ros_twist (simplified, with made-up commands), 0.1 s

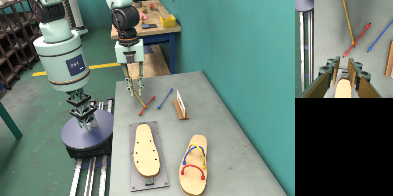R 718 -57 932, 3 -4 -100, 77 64 0, 24. Base. Camera 1294 -630 1465, -54 61 -59, 79 61 -9

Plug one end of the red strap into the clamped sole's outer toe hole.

twist: {linear: {x: 0.016, y: 0.003, z: -0.110}, angular: {x: -0.05, y: -0.04, z: -0.68}}
gripper: {position: 0.024}
cmd_vel: {linear: {x: 0.000, y: 0.000}, angular: {z: 0.00}}
